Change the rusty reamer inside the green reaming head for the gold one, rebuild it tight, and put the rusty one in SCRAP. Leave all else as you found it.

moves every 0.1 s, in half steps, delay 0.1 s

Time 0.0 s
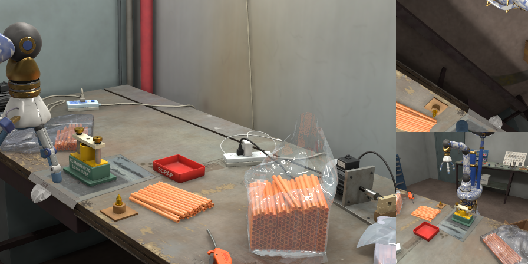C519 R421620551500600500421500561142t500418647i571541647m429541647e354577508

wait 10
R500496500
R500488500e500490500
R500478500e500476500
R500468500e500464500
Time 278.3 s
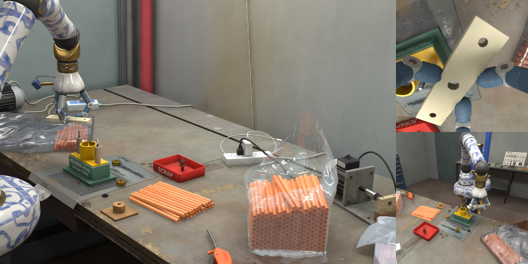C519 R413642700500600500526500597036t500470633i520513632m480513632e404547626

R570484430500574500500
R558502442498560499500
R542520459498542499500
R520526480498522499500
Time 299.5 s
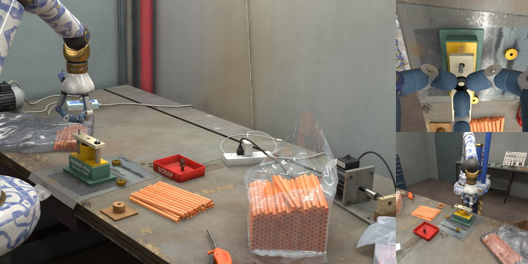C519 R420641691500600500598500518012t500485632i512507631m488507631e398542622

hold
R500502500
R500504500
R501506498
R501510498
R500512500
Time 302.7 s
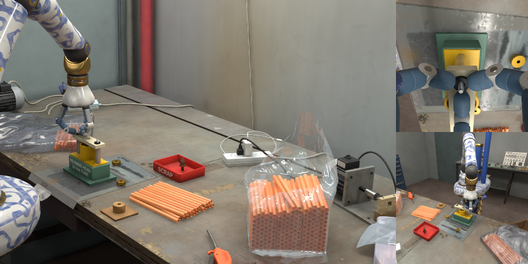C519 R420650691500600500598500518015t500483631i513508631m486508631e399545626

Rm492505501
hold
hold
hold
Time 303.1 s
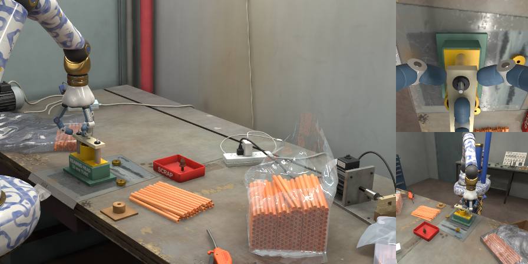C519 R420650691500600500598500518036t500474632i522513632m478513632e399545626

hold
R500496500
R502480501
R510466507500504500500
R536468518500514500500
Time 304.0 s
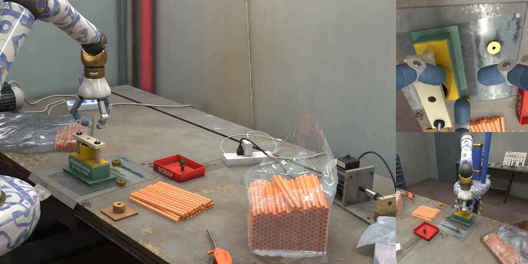C519 R433647698500600500600500502036t500474632i523513632m478513632e403549629

R557574525501522498500
R542584518501516498500
R527586512501510498500
R515574506
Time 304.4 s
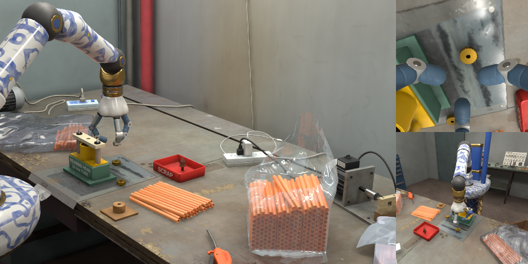C519 R444663703500600499599500487036t500474632i523513632m478513632e410562638

R505552502503502499500
R502526501
R500508500
R498500499500500500500
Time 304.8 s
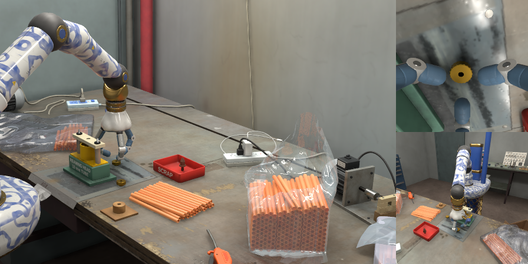C519 R445672703500600500599500486036t500474632i523513632m478513632e412569641

hold
R500500500
hold
R500504500
R500518500
R500532500
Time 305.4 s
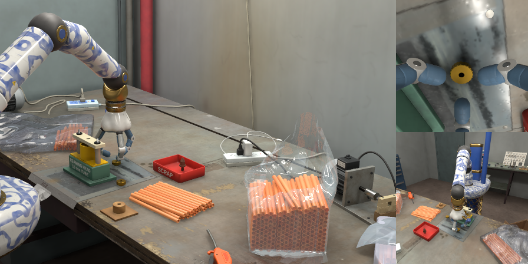C519 R445672703500600500599500486036t500474632i523513632m478513632e412569641

R500534500
R498526499
R498514499
R500504500
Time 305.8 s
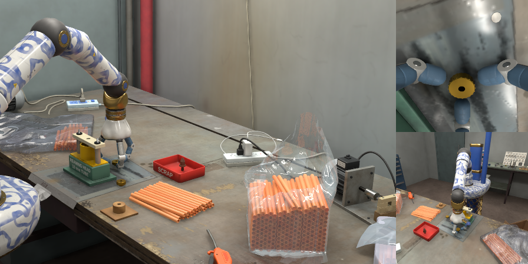C519 R445679703500600500599500486036t500474632i523513632m478513632e413573643

hold
Ri501500501m499500501
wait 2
Rt500504501i498499501m502498501
Rt500505501i496498501m504498501
Rt500505500
R500504500t500504500i496497500m504498500
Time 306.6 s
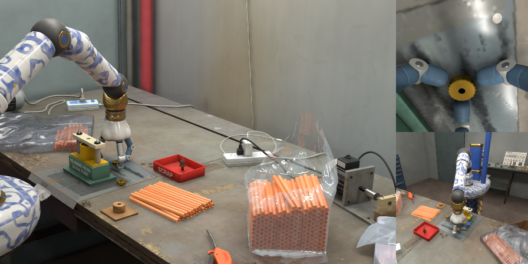C519 R445679703500600500599500486032t500477633i521512632m479512633e413573643

Ri496497500m504497500
Rt500503500i496498500m504497500
Rt500503500i496498500m504498500
Rt500499500i499500500m501500500
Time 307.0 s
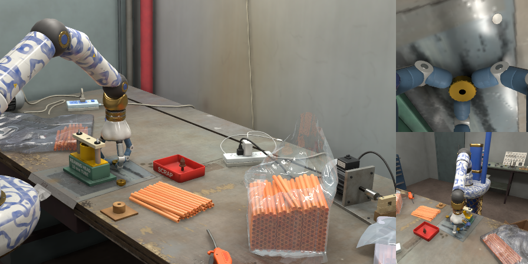C519 R445679704500600500599500486023t500480632i517510632m483509632e413573643

Rt500501498i496498497m504498497
Rt500504497i493496495m507496495
R500502500t500506497i492495495m508495495
R500494500m508496496
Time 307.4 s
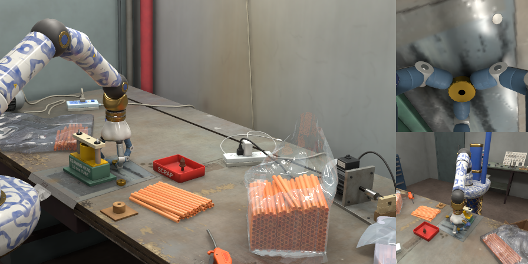C519 R445679704500600500599500486020t500481631i516509631m484508631e413573643

R500488500
R500480500
R500478500
R500486500
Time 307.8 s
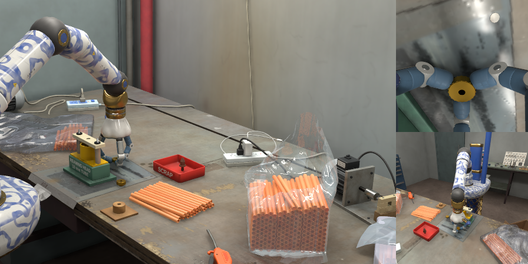C519 R445676704500600500599500486020t500481632i516509631m485508632e413572643

hold
hold
R499474497500494500500
R496448498500482500500
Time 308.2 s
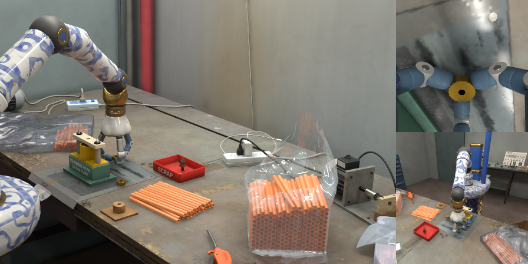C519 R445675704500600500599500486020t500481632i516509631m485508632e413571642

R491424496500452500500
R484418493500420500500
R481424489500398500500
R479440489499390502500
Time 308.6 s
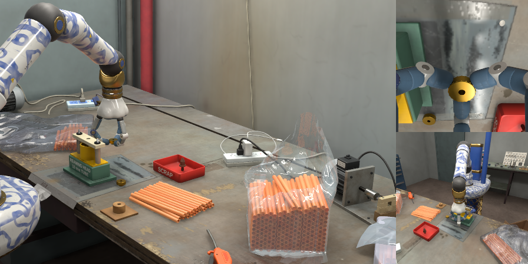C519 R442660702500600501596499528020t500481632i516509631m485508632e412562637

R478456490499388502500
R478464490499388502500
R476468490500388500500
R477474488500388500500
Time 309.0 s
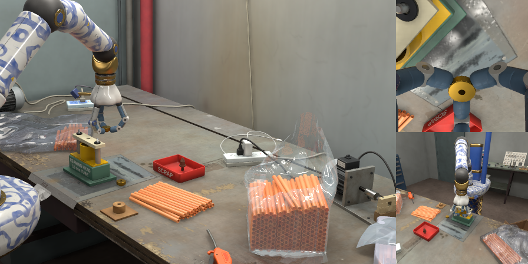C519 R438650700500600500546500589020t500481632i516509631m485508632e413556630

R479476489500388500500
R479480489499388502500
R478482490499386502500
R478482490500386500500
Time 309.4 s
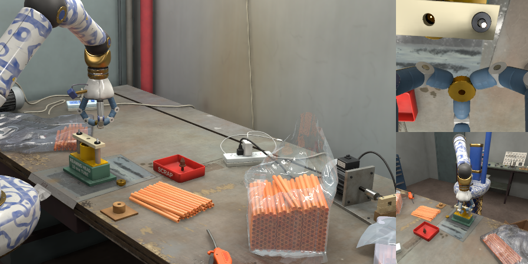C519 R433646698500600500466500594020t500481632i516509631m485508632e416552625

R476482490500388500500
R477484488500388500500e520496478
R479484489499388502500
R479484489499388502500
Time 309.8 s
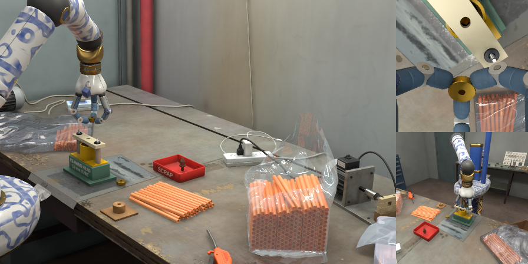C519 R428642695500600500408500539020t500481632i516509631m485508632e419550621

R476484490499388502500
R476486490502388501500
R479486489502388501500
R479486489500390500500
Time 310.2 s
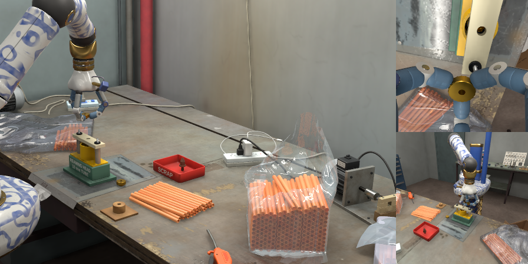C519 R424639693500600500408500460020t500481632i516509631m485508632e422550617

R480492491500400500500
R484500493499416502500
R489510495501450503500
R496516498502482501500
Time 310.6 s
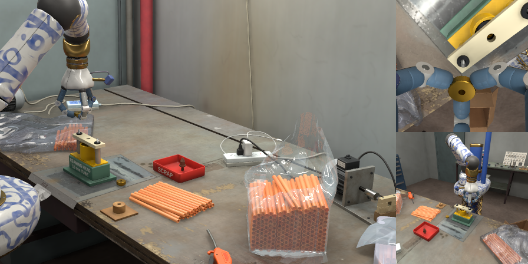C519 R420638691500600500453500412020t500481632i516508631m485508632e426551614

R499512497
R501504498
hold
R500500500500500500500
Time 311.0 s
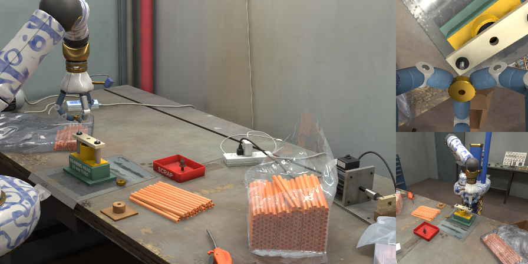C519 R420640691500600500456500410020t500481632i516509631m485508632e427552614

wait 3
R502500501
R504504500
R504506500
R503510499
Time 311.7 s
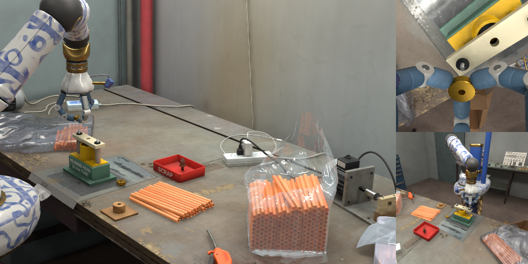C519 R420641691500600500456500410020t500481632i516509631m485508632e427552614

R500510500
R500510500
R500510500
R500512500
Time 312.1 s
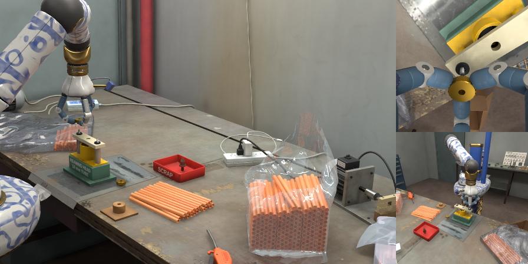C519 R420643691500600500456500410020t500481632i516509631m485508632e428553615

R498512499
R499512497
R501510498
R502510501
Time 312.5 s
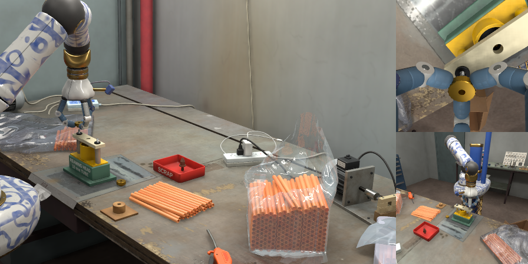C519 R420646691500600500456500410020t500481632i516509631m485508632e428554616

R500510500
R500512500
R500510500
hold
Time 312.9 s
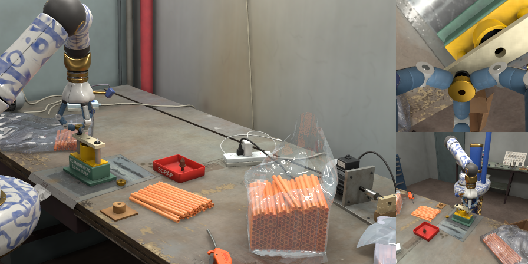C519 R420648691500600500456500410020t500481632i516508631m485508632e429555616

hold
R503500499500516500500
R503500499500534500500
R500500500500556500500
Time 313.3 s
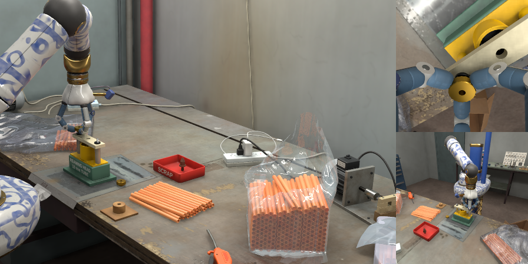C519 R420649691500600500452500412020t500482632i516508631m485509632e428555617

R500500500498578499500i493497496m507495494
R503500499498600499500
R503500499500614500500
R501500498500618500500e473486506
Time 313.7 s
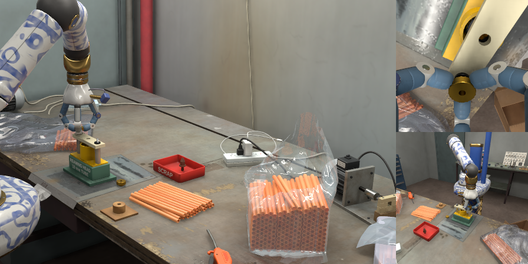C519 R420649691500600500414500449020t500482631i516508631m485509631e424552618

R500500500498620499500
R502500501498622499500
R502498501500622500500
R503500499500620500500
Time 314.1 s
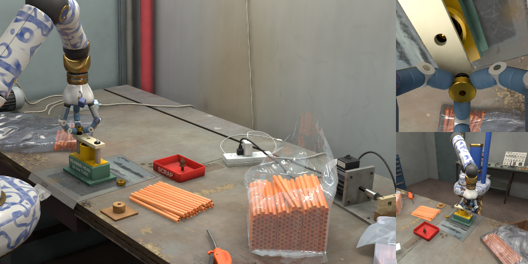C519 R420649691500600500406500533020t500482631i516509631m485509631e417549619

R503500499500620500500
R502500501500620500500
R502500501500622500500
R502500501498622499500i491497496m506494497
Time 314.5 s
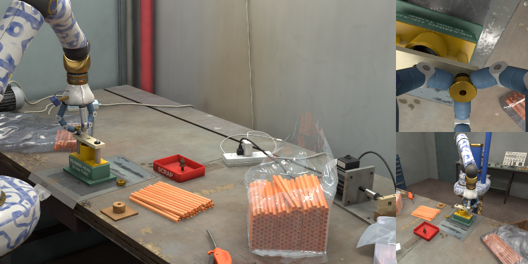C519 R420649691500600500465500594020t500482631i516508631m485509631e411546621

R503500499498622499500
R503500499500620500500
R503500499500620500500
R503500499500620500500
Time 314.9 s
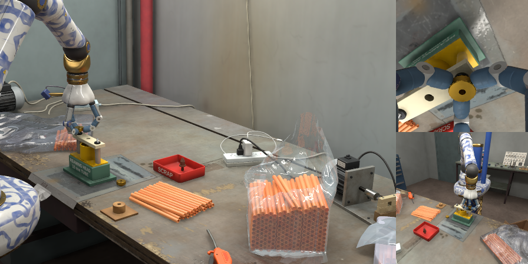C519 R420649691500600500550500587020t500481632i516508632m485508631e404545623

R503500499500622500500
R503500499498622499500
R503502499498622499500i492497496m507497496
R503502499499620497500
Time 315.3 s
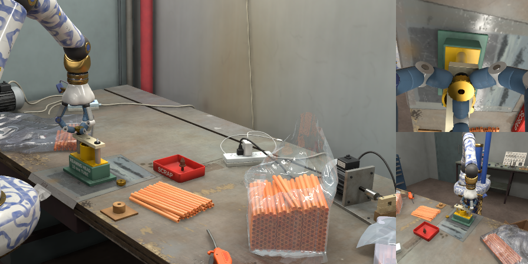C519 R420649691500600500599500517020t500481632i516508632m485507632e398545625

R503500499501620498500
R503500499500622500500
R503500499500622500500
R503498499498620499500
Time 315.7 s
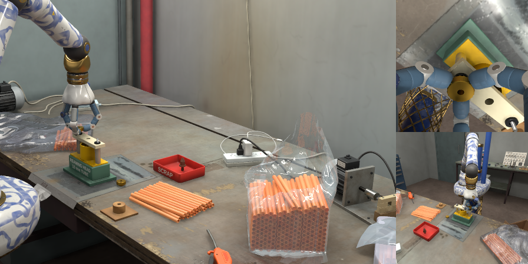C519 R420649691500600500576500435020t500481632i515508632m484508632e392545627

R503494499499616497500e479502508
R503494499501596498500
R501494498500568500500i494499496m509495494
R502494501500536500500
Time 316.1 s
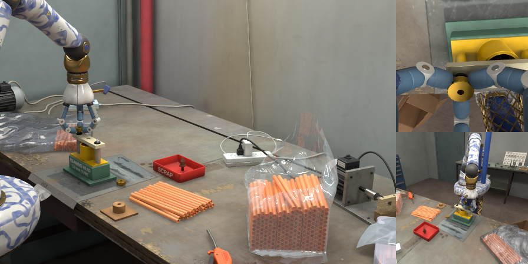C519 R420649691500600500506500400020t500481632i515507632m484509633e388545629

R502496501
R503496499500502500500m509494493
hold
R500500500
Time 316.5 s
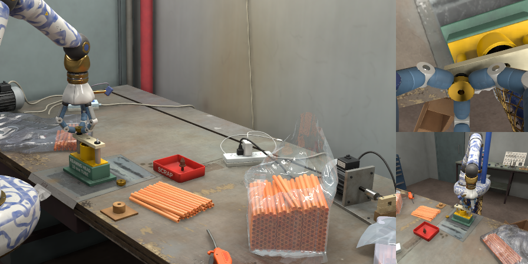C519 R420649691500600500489500401019t500482632i515508632m484509633e387545629

hold
Rt500504497
hold
R500500500500500500500
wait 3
R500498500m508494494
R501496498500498500500t500502499i497499498m504497497
R503494499500492500500t500499500i499500500m501500500
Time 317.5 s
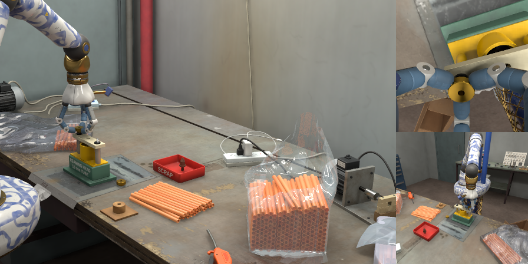C519 R420649691500600500489500401019t500482631i515508631m484509632e387546630

R503494499500476500500i501501500m499500500
R500496500500458500500t500499500i502501500m499501500
R500498500500426500500t500498500i502501500m499501499
R500498500499398502500t500497499i503501500m499502499
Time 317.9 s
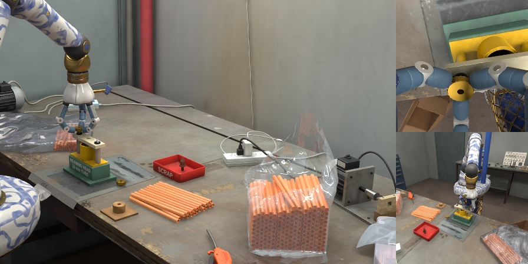C519 R420648691500600500506500400023t500480632i516509632m481510633e388545629

R501498498499386502500i502501500
R501500498500384500500t500499500i503501500
R498500499500384500500t500499501i502502500
R500500500499384502500
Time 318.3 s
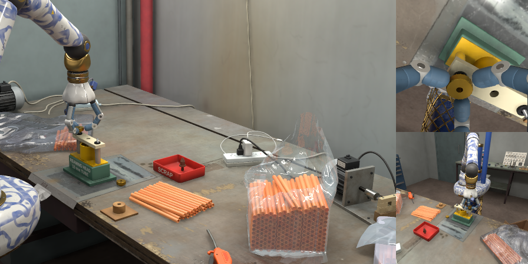C519 R420648691500600500574500433028t500477631i518510632m480511632e393544627

R500500500501382503500i501501501
R500500500501382503500
R500500500500382500500
R500500500500384500500
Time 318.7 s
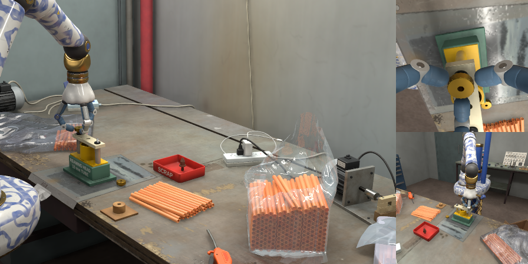C519 R420648691500600500599500512030t500477632i520511632m480511632e398544625

R500500500499384502500
R500500500499384502500
R500500500502382501500
R498500499502382501500
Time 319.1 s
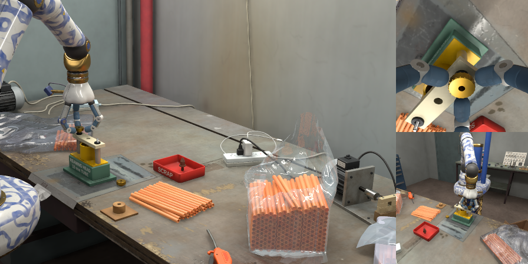C519 R420648691500600500557500582030t500477632i520512633m480511632e404545623

R500498500500384500500
R500498500499384502500
R500498500499384502500
R500500500502384501500
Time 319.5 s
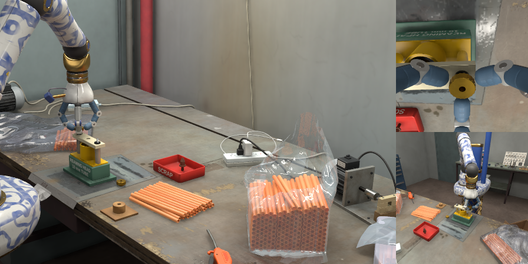C519 R420648691500600500475500597030t500477632i520512633m480511632e409546621

R500500500502384501500
R498500499500382500500
R500500500500382500500
R500500500500384500500
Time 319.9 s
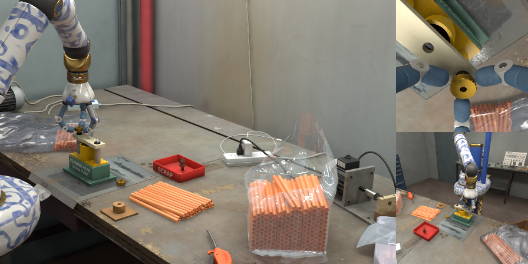C519 R420648691500600500411500545030t500477632i520512633m480511632e416548619

R500498500502384501500
R500500500502384501500
R500500500500382500500
R500500500500386500500e538524493
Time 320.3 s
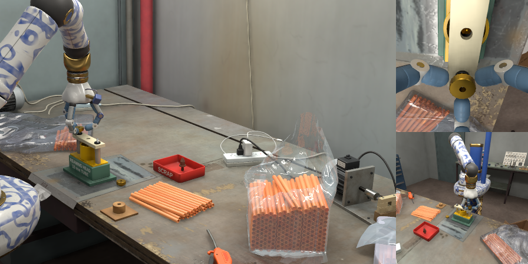C519 R420648691500600500407500463030t500477632i520511633m480511632e422551618

R498500499500406500500
R500500500502434501500
R498500499502464501500
hold
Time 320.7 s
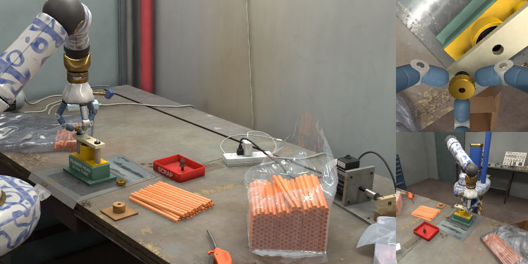C519 R420648691500600500451500413030t500477632i520511633m480511632e428555617

hold
hold
R500500500500502500500t500505500i495498500m504498500
R500498500500504500500
R500498500500512500500i495497500
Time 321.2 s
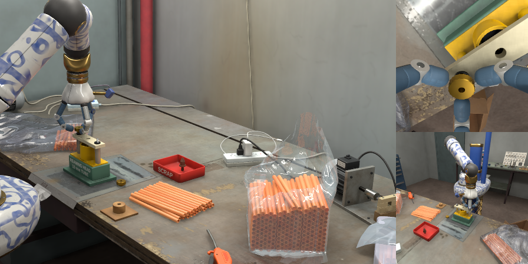C519 R420648691500600500456500410028t500478632i519511633m481511632e429555616

R500500500498524499500t500503500i496497500m504497500
R500500500498546499500t500500499i498499499m502499499
R500500500500572500500t500502498i495498496m505497496
R500500500500596500500t500505497i491496494m508495494
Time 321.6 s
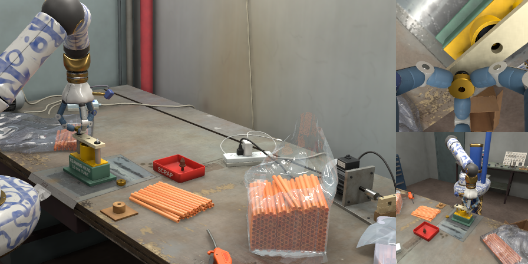C519 R420648691500600500440500420021t500481632i516509634m484510633e427554617

R502500501500612500500t500505497i491495494m508494494
R502498501500620500500i492496495
R502498501498622499500
R502500501498622499500
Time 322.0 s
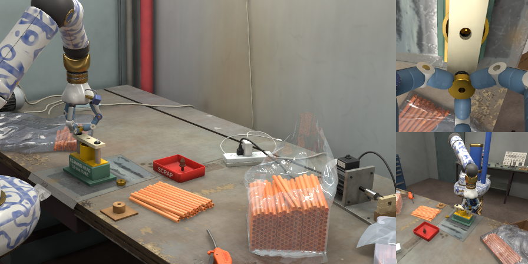C519 R420648691500600500401500484020t500482631i515509632m484510632e421550618

R503498499500624500500
R501498498500624500500m507494496
R503498499498622499500
R503500499498622499500
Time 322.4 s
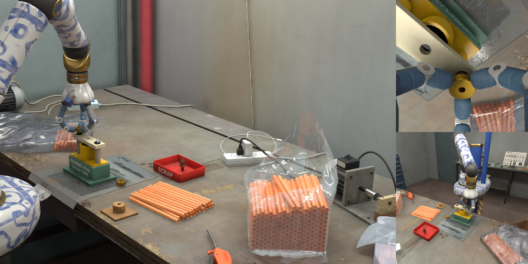C519 R420648691500600500426500567020t500482631i515509632m484510632e414547620

R501500498500622500500
R501500498500622500500
R501500498500622500500
R501500498498622499500
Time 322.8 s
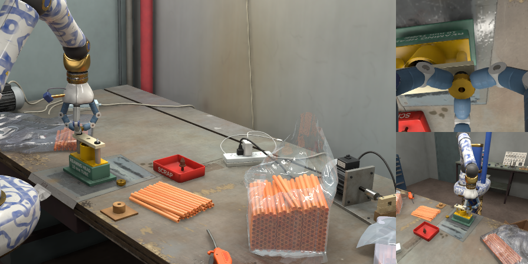C519 R420648691500600500505500600020t500482631i515509632m485509632e407545622

R501500498498622499500
R501500498500622500500
R501500498501622498500
R501500498500622500500
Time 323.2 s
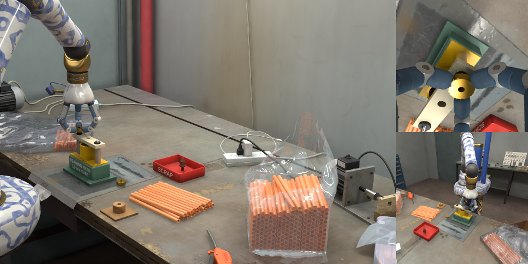C519 R420648691500600500581500559020t500481631i515508632m485509632e401544624

R500500500500622500500e480500506
R500500500500622500500
R500500500498622499500
R500498500499622497500
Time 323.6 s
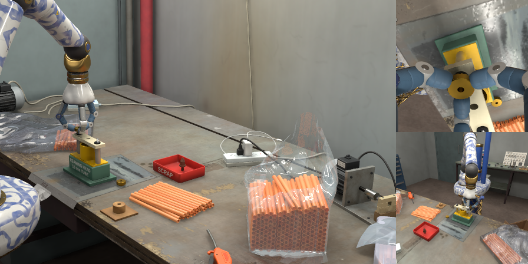C519 R420648691500600500597500475020t500481632i515508632m485508632e396544626

R500498500501622498500
R502500501501622498500
R502500501500618500500
R502498501500596500500
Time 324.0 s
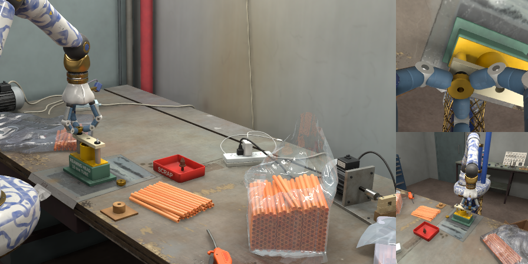C519 R420648691500600500542500409020t500481632i515508632m484509632e390545628

R502498501500570500500
R502498501498538499500
hold
hold
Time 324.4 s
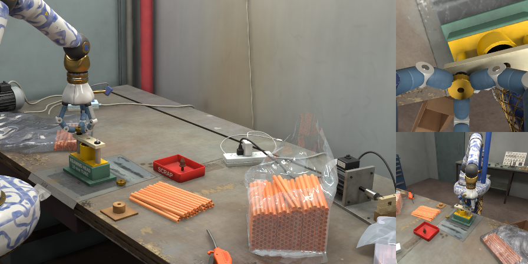C519 R420648691499600500490500401020t500481631i514509632m484509632e386546629

hold
R500500500500500500500
hold
hold
hold
